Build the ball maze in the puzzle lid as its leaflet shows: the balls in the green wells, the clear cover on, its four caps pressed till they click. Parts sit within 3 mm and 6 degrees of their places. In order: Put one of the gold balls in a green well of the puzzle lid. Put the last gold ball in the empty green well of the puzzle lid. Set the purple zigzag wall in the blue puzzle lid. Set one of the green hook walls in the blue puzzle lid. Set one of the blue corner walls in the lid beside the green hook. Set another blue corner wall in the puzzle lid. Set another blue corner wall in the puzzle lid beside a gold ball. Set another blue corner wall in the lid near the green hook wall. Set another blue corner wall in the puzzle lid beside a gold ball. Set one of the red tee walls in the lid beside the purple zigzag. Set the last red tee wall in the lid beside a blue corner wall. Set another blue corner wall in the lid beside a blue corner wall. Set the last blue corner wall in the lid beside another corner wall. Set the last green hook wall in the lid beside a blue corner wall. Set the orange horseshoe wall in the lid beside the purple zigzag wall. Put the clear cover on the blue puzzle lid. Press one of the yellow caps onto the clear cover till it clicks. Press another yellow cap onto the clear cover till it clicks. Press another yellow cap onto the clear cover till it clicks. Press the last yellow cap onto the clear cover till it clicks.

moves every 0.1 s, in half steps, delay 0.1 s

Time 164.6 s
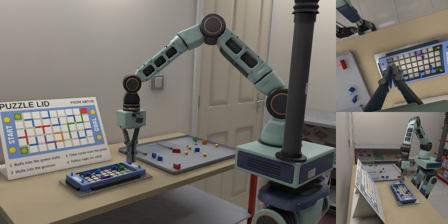C510 R466598543500600500424500434003e538478552

R499510498
R500506500
R500504500
R500504500
R500504500
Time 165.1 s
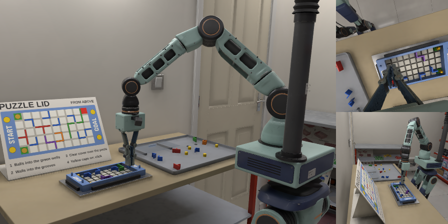C510 R465600543500600500425500434003e536480552

hold
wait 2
R500502500
R499506498
R497510500
R498512501
